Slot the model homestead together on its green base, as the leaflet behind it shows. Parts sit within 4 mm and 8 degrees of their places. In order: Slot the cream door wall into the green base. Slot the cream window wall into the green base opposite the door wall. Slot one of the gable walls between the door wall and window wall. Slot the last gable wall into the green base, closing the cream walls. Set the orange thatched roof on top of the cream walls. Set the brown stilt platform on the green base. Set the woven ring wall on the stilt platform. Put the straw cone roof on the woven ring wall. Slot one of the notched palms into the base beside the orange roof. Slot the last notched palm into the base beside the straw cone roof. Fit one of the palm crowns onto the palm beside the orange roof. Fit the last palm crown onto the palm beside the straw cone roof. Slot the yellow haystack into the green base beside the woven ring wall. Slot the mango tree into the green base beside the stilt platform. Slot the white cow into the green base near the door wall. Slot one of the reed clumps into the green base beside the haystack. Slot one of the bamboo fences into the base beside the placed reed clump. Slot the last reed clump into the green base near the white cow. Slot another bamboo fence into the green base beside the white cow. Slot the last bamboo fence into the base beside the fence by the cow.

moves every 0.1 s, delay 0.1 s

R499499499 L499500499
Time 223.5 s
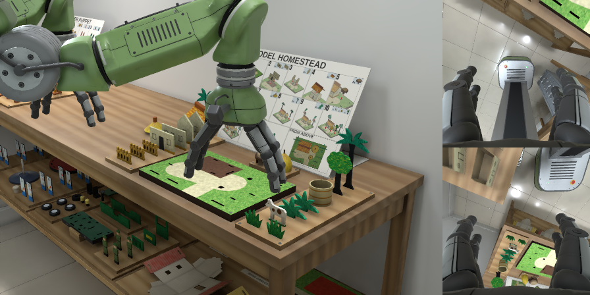C520 R506586445500600500407500538126t518426647i518574647m482574647r482426647e431538434 L416585525500600500593500462126t518574647i518426647m482426647r482574647e355538481

hold
Re501506500 Le500499500
R499500500 L499499500t500499500i500501500m500501500r500499500
R499500504500499500500t500506500i500494500m500494500r500506500 L497501500500499500500t500494500i500506500m500506500r500494500
R498500511500498500500t500512500i500489500m500489500r500511500 L493503500500497500500t500488500i500512500m500512500r500488500
R498501520500494500500t500511500i500489500m500489500r500511500 L489506499500492500500t500489500i500512500m500512500r500488500
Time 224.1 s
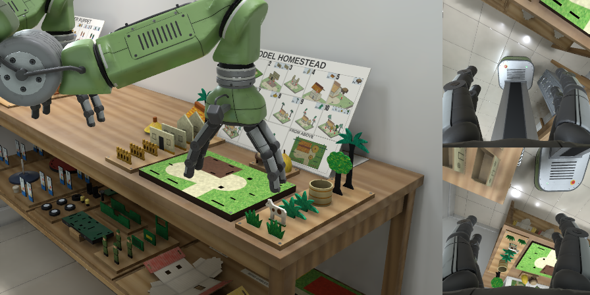C520 R506586446500600500407500537126t518428647i518572647m482572647r482428647e431539434 L416585525500600500593500463126t518572647i518428647m482428647r482572647e354538481

R497502529500488500500t500509499i500490499m500490499r500510499 L486508499501487499500t500491500i500511500m500511500r500489500
R496502533501483500500t500506500i500489500m500489500r500511500 L485509500501484499500t500494500i500511500m500511500r500489500
R499499499500500500500t500505500i500489500m500489500r500511500 L499500499500500500500t500495500i500511500m500511500r500489500
Rt500505500i500488500m500488500r500512500 L506495499t500495500i500511500m500511500r500489500
R500499491t500507500i500489500m500489500r500511500 Lt500493500i500511500m500511500r500489500
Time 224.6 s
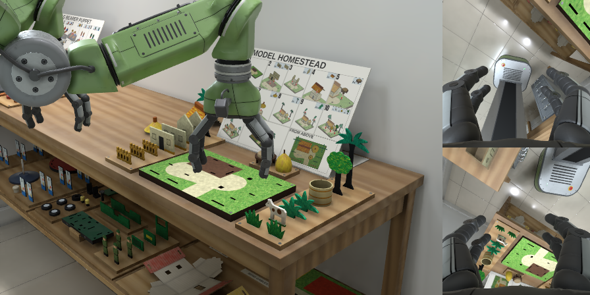C520 R505586456500600499403500525095t518443647i518554647m482554647r482446647e433539435 L411588525501600500597499476094t518557647i518447647m482447647r482553647e351541479

Rt500508500i500489500m500489500r500511500 Lt500492500i500511500m500511500r500489500
Rt500508500i500490500m500490500r500510500 Lt500491500i500512500m500512500r500488500
Rt500508500i500495500m500495500r500505500 Lt500491500i500512500m500512500r500488500
Rt500509500i500496500m500496500r500504500 Lt500491500i500512500m500512500r500488500
Rt500509500 Lt500492500i500512500m500512500r500488500
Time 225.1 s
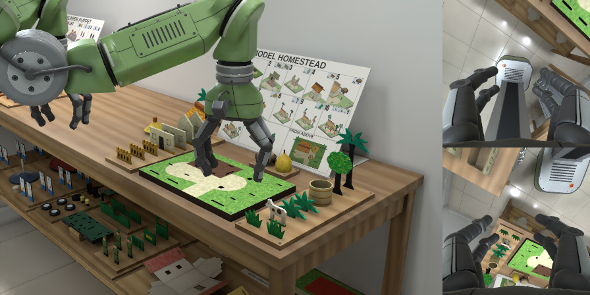C520 R505586454500600499404500528069t518454647i518539647m482539647r482461647e433539434 L412588525500600500596500473065t518545647i518464647m482464647r482536647e352540479

Rt500505499i500488498m500488498r500512498 Lt500489500i500513500m500513500r500487500
Rt500501500i500499500m500499500r500501500 Lt500488500i500513500m500513500r500487500
Rt500501500 Lt500488500i500511500m500511500r500489500
Lt500487500i500506500m500506500r500494500
Lt500487500i500504500m500504500r500496500
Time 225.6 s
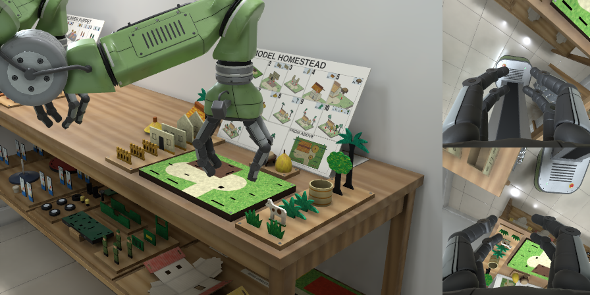C520 R505586454500600499404500528057t518462647i518534647m482534647r482466647e433539434 L412588525500600500596500473031t518528647i518482647m482482647r482518647e352540479

Lt500494498i500510497m500510497r500490497
Lt500498500i500501500m500501500r500499500
R502499501 L498500500t500497500i500499500m500499500r500501500
R510500504500499500500 L495502500500497500500
R516500508500496500500 L491505499500494500500
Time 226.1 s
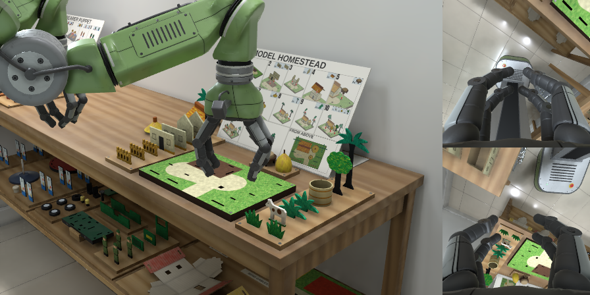C520 R506586454500600499404500528058t518463647i518536647m482536647r482464647e433539435 L412588525500600500596500473014t518517647i518487646m482487646r482513646e352540479

R517500513500490500500 L488507499501489499500
R515500517500486500500 L486508500501484499500
R512500520501484499500 L486509500501482500500
R509500522501482499500 L487508500501481500500
R506500525501482500500 L488507499501481499500
